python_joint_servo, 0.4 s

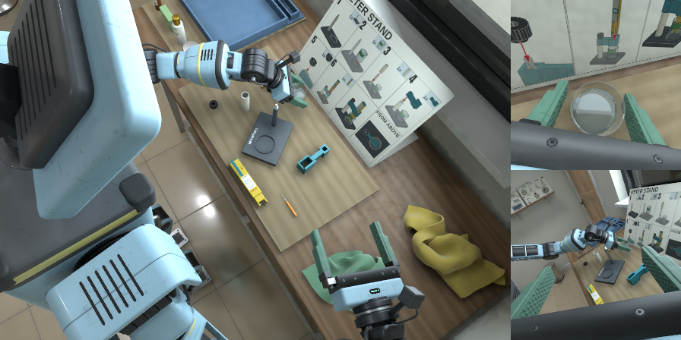R joints 15 48 40 112 -56 85 -29, 361 -387 338, 43 89 -14, 87 -45 -21, 110. L joints 63 11 -54 71 -145 54 13, 648 12 40, 59 -39 -70, -54 -84 0, 68. Torso joints 499. Base. Camera 148 -382 965, 23 28 -93, 79 -61 1
right.servo_j([0.266, 0.840, 0.691, 1.960, -0.972, 1.483, -0.506])
right.gripper.move(0.110)
left.servo_j([1.094, 0.188, -0.934, 1.237, -2.532, 0.938, 0.234])
left.gripper.move(0.068)
torso.move(0.499)
base.move(0.000, 0.000, 0.000)

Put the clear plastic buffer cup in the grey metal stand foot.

left.servo_j([1.092, 0.189, -0.934, 1.240, -2.533, 0.938, 0.235])
left.gripper.move(0.062)
